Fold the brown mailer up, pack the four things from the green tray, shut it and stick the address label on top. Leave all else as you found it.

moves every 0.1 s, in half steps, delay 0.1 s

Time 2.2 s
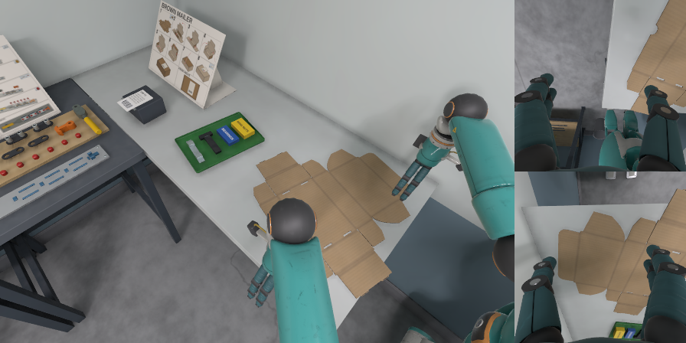C552 R610647361500600500432500427126t500425646i512574647m488574647e607599287 L513649297500600500568500573126t500575645i512426647m488426647e526602225

hold
R500492500e494510501 L500492500
R502476500502500502500e487522506 L502474498502500502500e498500500
R502456498e485524510 L502454498e498500502
R502448498e490514513 L502446498e501486506
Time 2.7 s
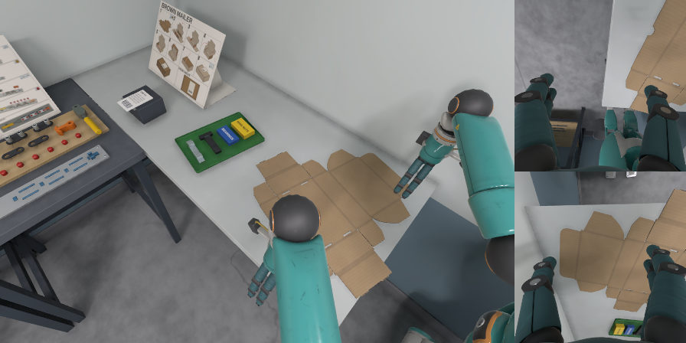C552 R610641361499600501432500427126t500425646i512574647m488574647e604602288 L514644297499600501568500573126t500575645i512426647m488426647e526602225

R500446498502500502500e497494510 L502444500502500500500e510468503
R502464500e503492506 L502462500e508472501
R502468498e505494509 L500468498e512474503
R500460500e509486509 L500458500500500502500e518464504
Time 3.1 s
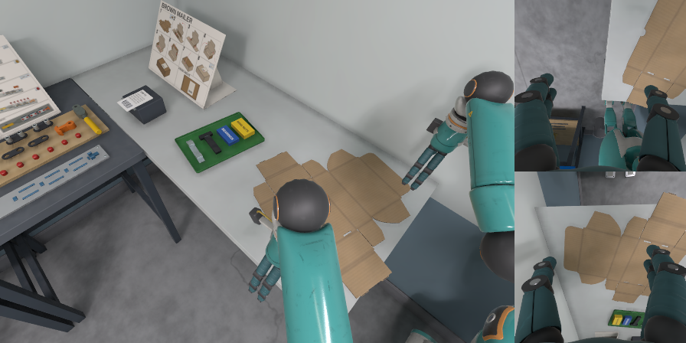C552 R610631361498600502432500427126t500425646i512574647m488574647e605600290 L514633297499600502568499573126t500575645i512426647m488426647e528595226

R500466502e511490509 L500466500e520466504
R500478502498500498500e512500514 L500480502498500498500e521476509
R496492503496500498500e517504512 L496494503498500498500e525482511
R496510503496500498500e513514512 L496514503496500498500e517498512
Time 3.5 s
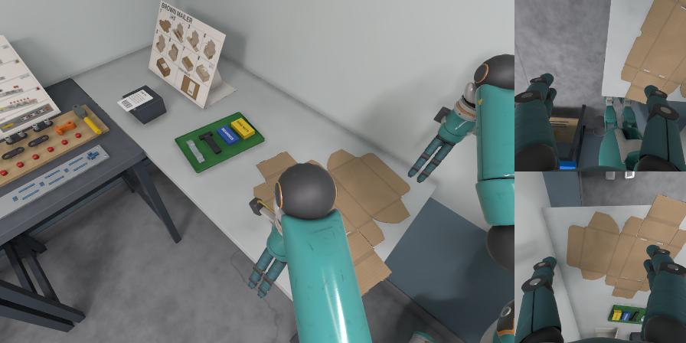C552 R610625361499600501432500427126t500425646i512574647m488574647e608599293 L514627297499600501568500574126t500575645i512426647m488426647e533589228

Re503514506
hold
R498492500
hold
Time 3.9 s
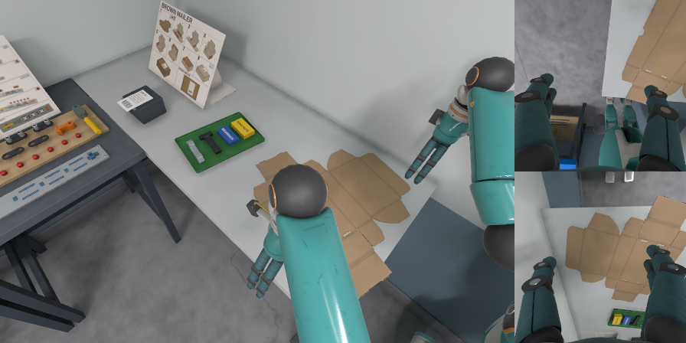C552 R609627361500600500432500427126t500425646i512574647m488574647e608601294 L513629297500600499568500574126t500575645i512426647m488426647e534590229

L502496500
B500502499
B499504496
B498507494
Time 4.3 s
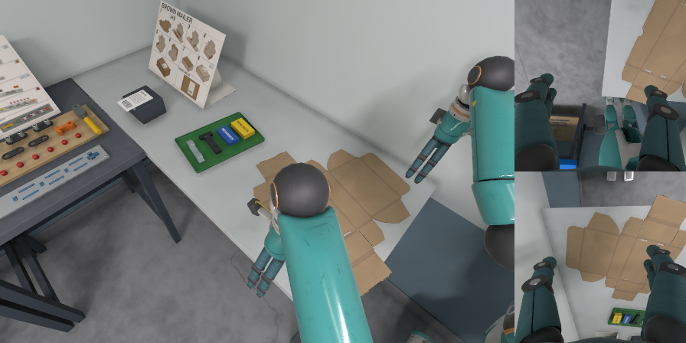C552 R610627361500600500432500427126t500425646i512574647m488574647e608601294 L513629298500600499568501573126t500575645i512426647m488426647e533590229

B498509492
B498512490
B498514488
B497517486
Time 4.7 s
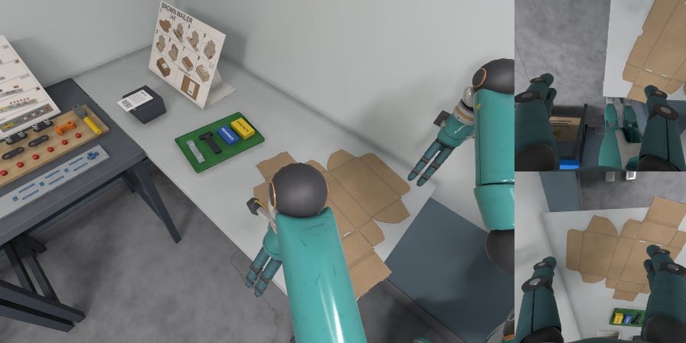C552 R611627358500600500429500429126t500425646i512574647m488574647e607601291 L512629297500600499570501571126t500575645i512426647m488426647e530589228

B496519484
B496521482
B496523481
B496526479
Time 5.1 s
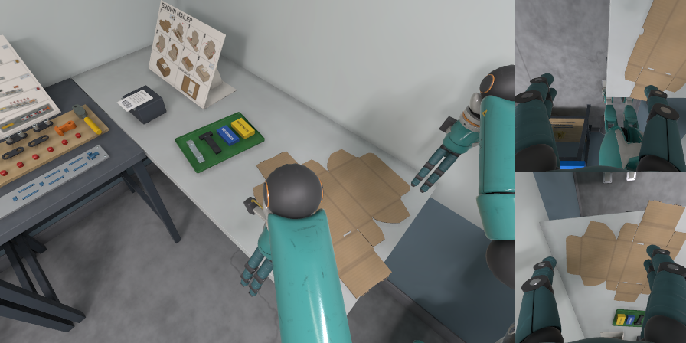C552 R612627352500600500426500433126t500425646i512574647m488574647e604601285 L511629297500600499574501567126t500575645i512426647m488426647e524589227

B495528477
B495529475
B495530474
B494532473
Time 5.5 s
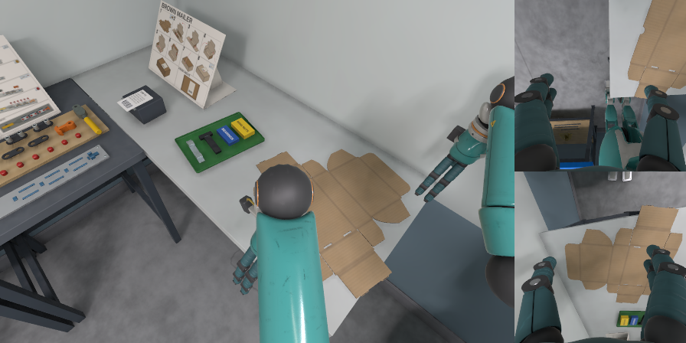C552 R613627344500600500421500439126t500425646i512574647m488574647e600601278 L508629297500600499579501561126t500575645i512426647m488426647e516589226

B494534472
B494535471
B494536469
B494537469
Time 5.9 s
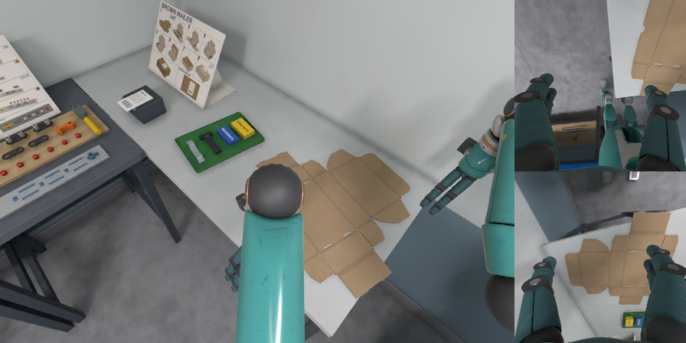C552 R614627335500600500416500446126t500425646i512574647m488574647e595601270 L504629297500600499584501554126t500575645i512426647m488426647e507589226

B494538468
B494538468
B493539467
B493539467
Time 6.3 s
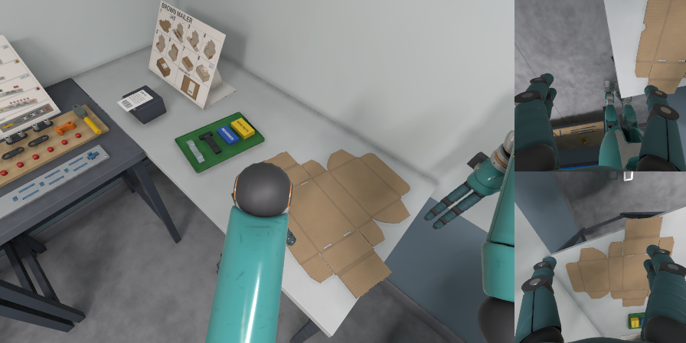C552 R613627324500600500411500455126t500425646i512574647m488574647e588601262 L501629298500600499589501545126t500575645i512426647m488426647e496589226

B494539467
B494539467
B493540467
B493539467
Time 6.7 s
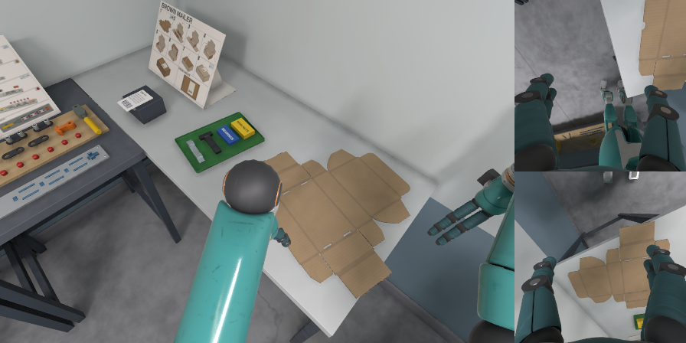C552 R612627314500600500407500465126t500425646i512574647m488574647e581601254 L497629299500600499593501536126t500575645i512426647m488426647e485589228

B494538468
B494537469
B494536469
B494535470
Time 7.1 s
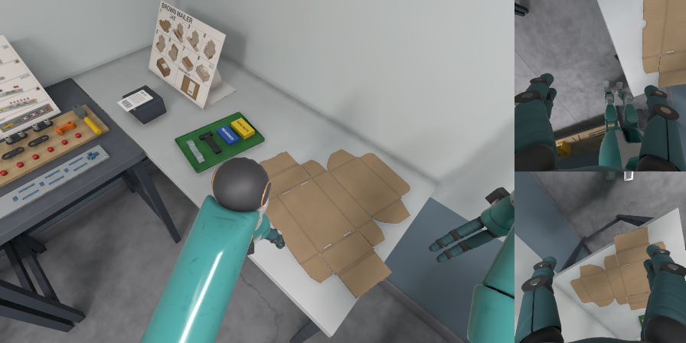C552 R609627303500600500403500474126t500425646i512574647m488574647e573601247 L494629300500600499596501527126t500575645i512426647m488426647e475589231

B494535471
B494533473
B494532473
B495530474
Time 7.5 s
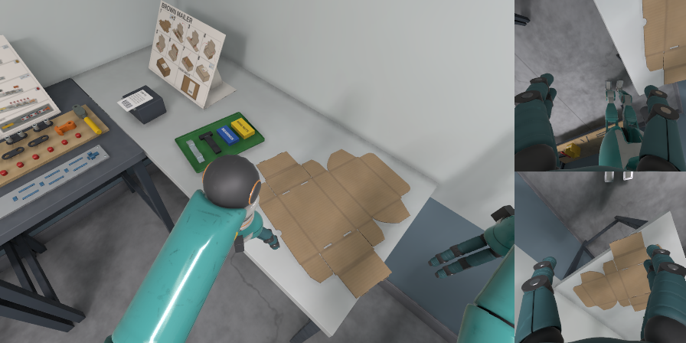C552 R606627294500600500402500482126t500425646i512574647m488574647e565601242 L491629301500600500598501518126t500575645i512426647m488426647e466589234

B495528476
B496526478
B496524480
B496522482
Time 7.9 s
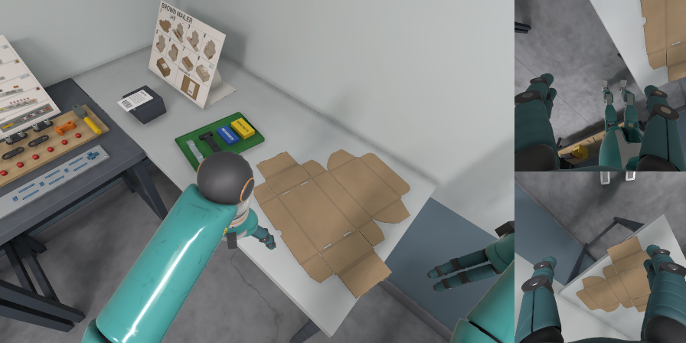C552 R604627288500600500401500489126t500425646i512574647m488574647e558601238 L489629303500600500599500511126t500575645i512426647m488426647e459589238

B496520483
B497518485
B497515487
B497513489
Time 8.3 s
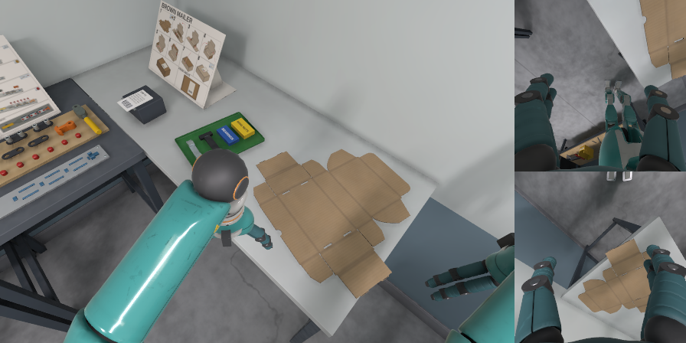C552 R601627283500600500400500494126t500425646i512574647m488574647e554601236 L487629304500600500600500506126t500575645i512426647m488426647e455589240

B498511491
B499508493
B499505495
B499503497
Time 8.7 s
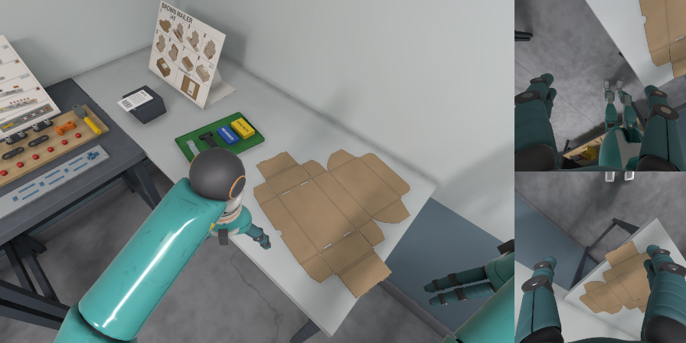C552 R600627281500600500400500496126t500425646i512574647m488574647e552601235 L487629304500600500600500504126t500575645i512426647m488426647e453589241

hold
B501502499
B502505496
B503507493
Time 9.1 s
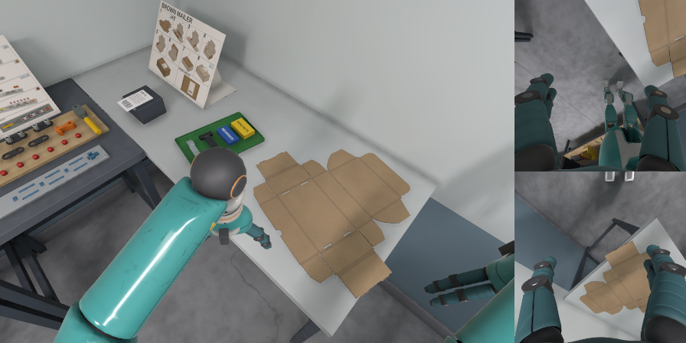C552 R600627281500600500400500497126t500425646i512574647m488574647e551601235 L487629305499600500600501503126t500575645i512426647m488426647e452589242

B503509491
B504512489
B505515487
B506517485
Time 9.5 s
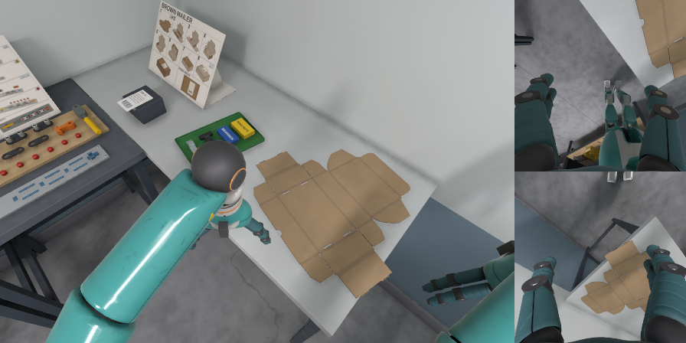C552 R599627281500600500400500500126t500425646i512574647m488574647e548601237 L487629308499600500600501500126t500575645i512426647m488426647e450589247

B507518483
B508520480
B509523478
B509525477
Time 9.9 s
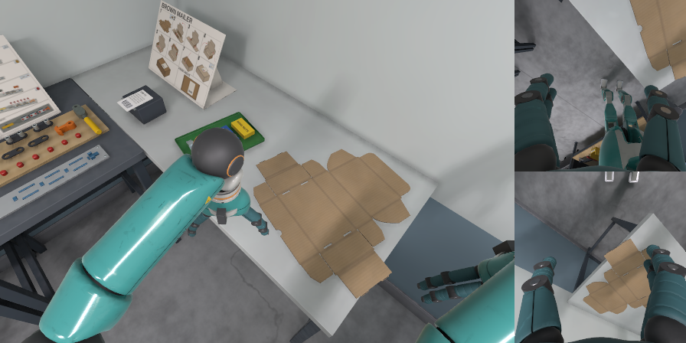C552 R597627281500600500400500506126t500425646i512574647m488574647e543601240 L487629315499600500600501494126t500575645i512426647m488426647e446589256

B510526475
B511528474
R502500500 B511530472
B512531470
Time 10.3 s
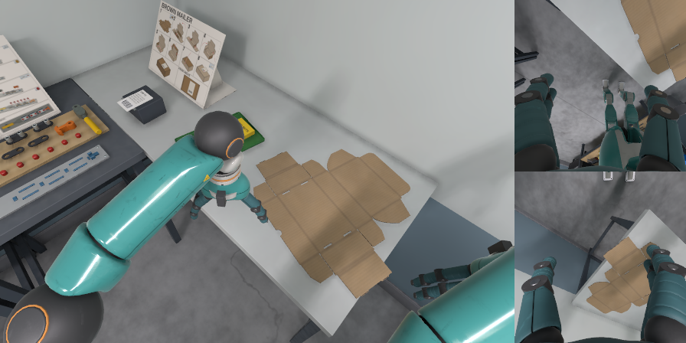C552 R593627281500600500401500514126t500425646i512574647m488574647e537601244 L486629324499600500599501486126t500575645i512426647m488426647e441589268

B513533469
B513534468
B513534467
B514536466
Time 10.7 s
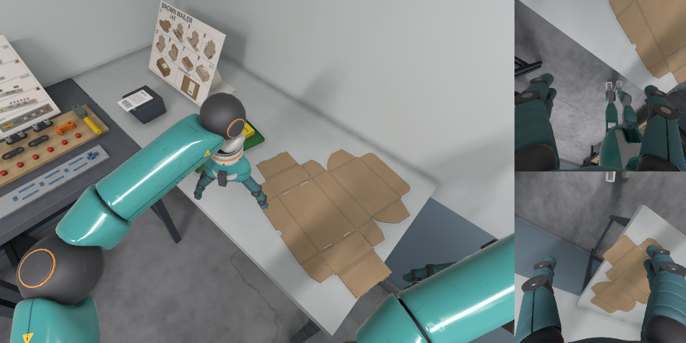C552 R590627282500600500403500524126t500425646i512574647m488574647e530601251 L487629335499600500597501476126t500575645i512426647m488426647e437589284

B515537465
B515537465
B515538464
B515539463
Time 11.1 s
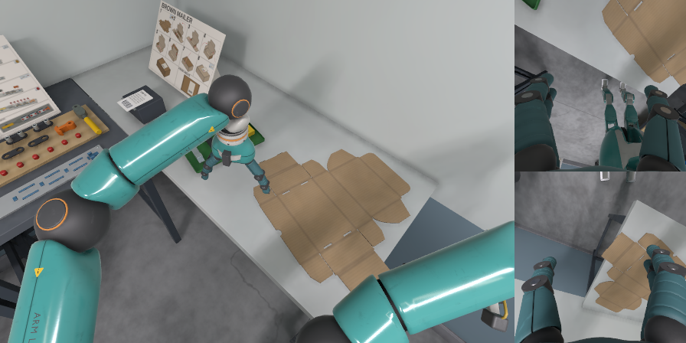C552 R586627283500600500406500535126t500425646i512574647m488574647e523601259 L490629347499600500594501466126t500575645i512426647m488426647e434589302

B515538463
B515539463
B515539464
B515538464
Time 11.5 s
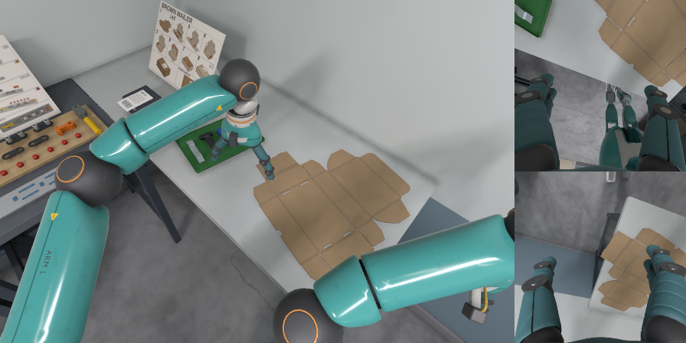C552 R581627284500600500411500545126t500425646i512574647m488574647e516601267 L493629359499600500589501455126t500575645i512426647m488426647e433589321

B515538464
B515538463
B515537464
B514536466
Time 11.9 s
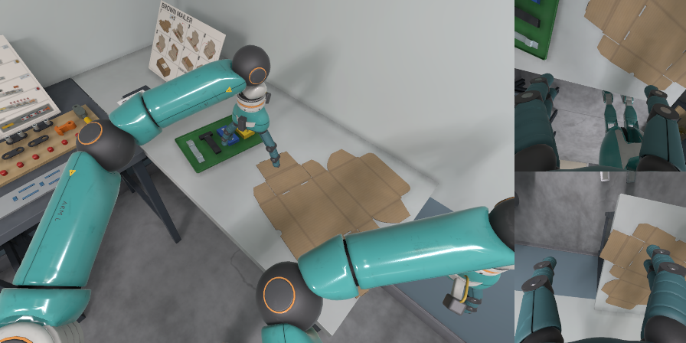C552 R578626286500600500417500555126t500425646i512574647m488574647e511601277 L499629371499600500584500445126t500575645i512426647m488426647e434589339

B514535467
B513534468
B513533469
B512532470
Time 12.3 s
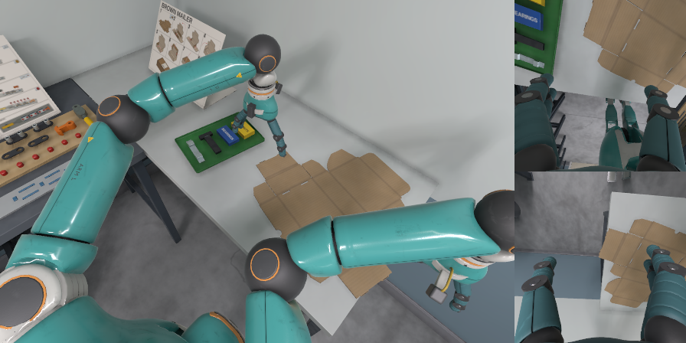C552 R574627288500600500422500563126t500425646i512574647m488574647e507601286 L504629380499600500578501437126t500575645i512426647m488426647e437589356

B512530471
B511529473
B510527474
L500500500 B509525476
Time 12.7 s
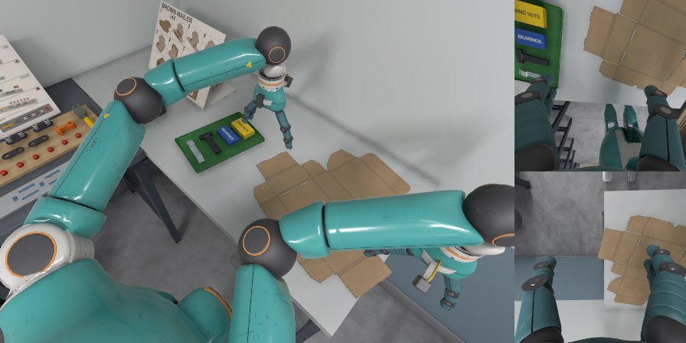C552 R572627290500600500428500570126t500425646i512574647m488574647e505601293 L510629388499600500572501431126t500575645i512426647m488426647e441589369

B509523478
B508522480
B507519482
B507517484
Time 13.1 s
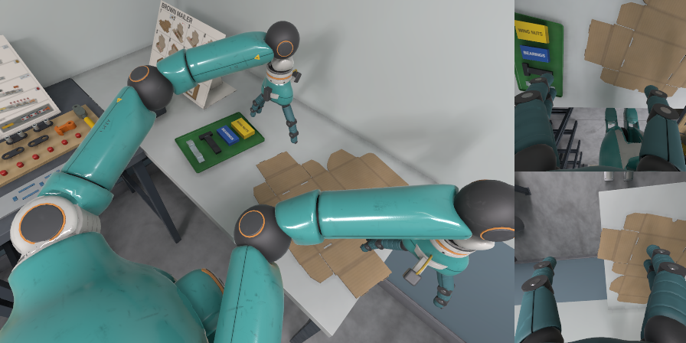C552 R570627292500600500433500574126t500425646i512574647m488574647e503601299 L514629394499600500568500426126t500575645i512426647m488426647e444589379

B506515486
B504512488
B503510491
B503508493
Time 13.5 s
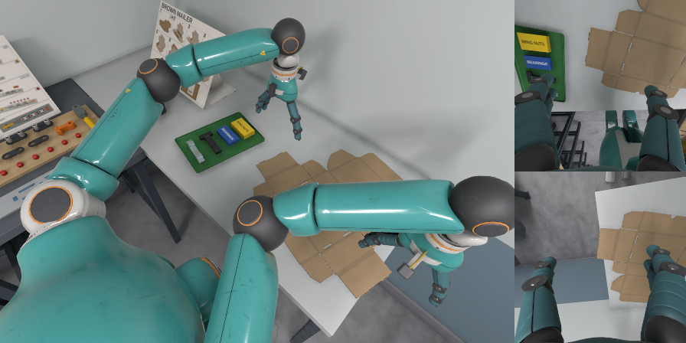C552 R569627293500600500436500576126t500425646i512574647m488574647e502601303 L517629396499600500565500424126t500575645i512426647m488426647e447589385

B502505495
B501503497
hold
hold
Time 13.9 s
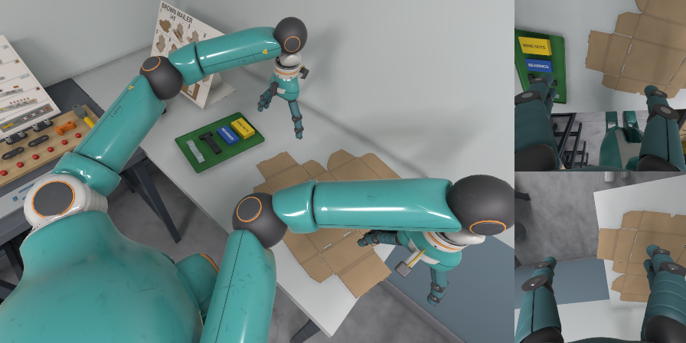C552 R569627293500600500436500577126t500425646i512574647m488574647e502601304 L518629397499600500564500423126t500575645i512426647m488426647e447589386

hold
hold
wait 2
L502504496498500498500
L509508489494500497500
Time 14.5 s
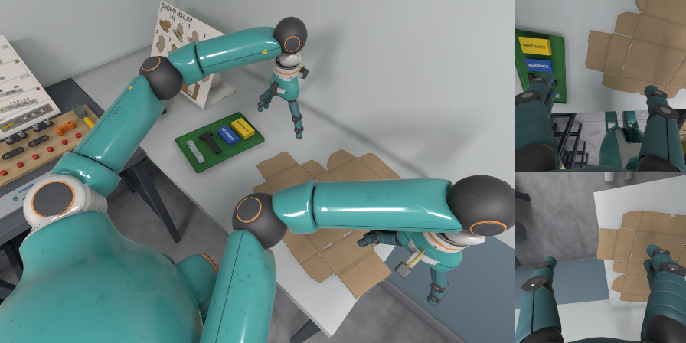C552 R569627293500600500436500577126t500425646i512574647m488574647e502601304 L518629397500600500564500423126t500575645i512426647m488426647e447590386

L515516480489500495500
L522522469483498490500
L527528461477496487500e499518506
L532528452473496487500e501520504
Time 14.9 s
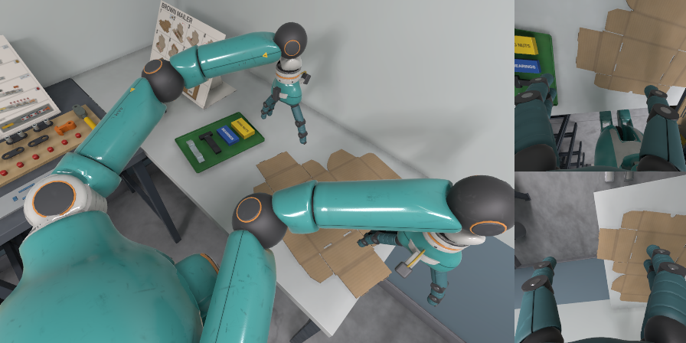C552 R569627293500600500436500577126t500425646i512574647m488574647e502601304 L522633391506599490564489424126t500575645i512426647m488426647e448593387

L535530442468494486500e501530506
L541528433460490483500e499536506
L541524427454486482500e497540508
L544514423450484484500e497542506
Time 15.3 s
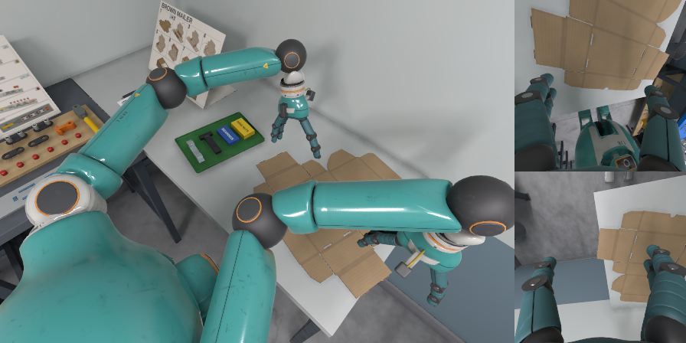C552 R569626293500600500436500577126t500425646i512574647m488574647e502601304 L531639377519592465566462435126t500575645i512426647m488426647e448600388

L544512421443480485500e497550508
L546496423437474486500e493554507
L545484431431470489500e491556505
L546476441424466493500e487560504
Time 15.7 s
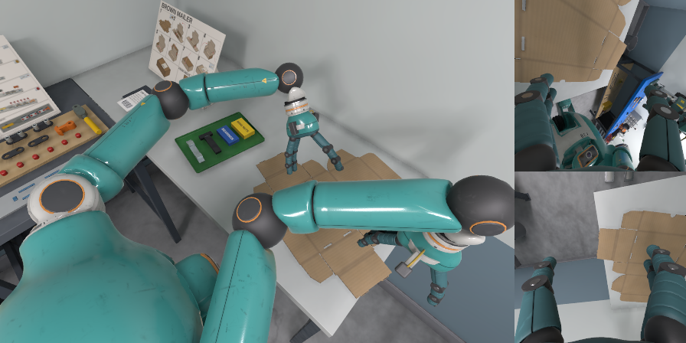C552 R569626293500600500436500577126t500425646i512574647m488574647e502601304 L542639359537566434568433471126t500575645i512426647m488426647e447612389

L546468457420462498500e485566504
L545464479415458503500e482568502
L544462503410456509500e480568499
L543462526408456513500e480562496
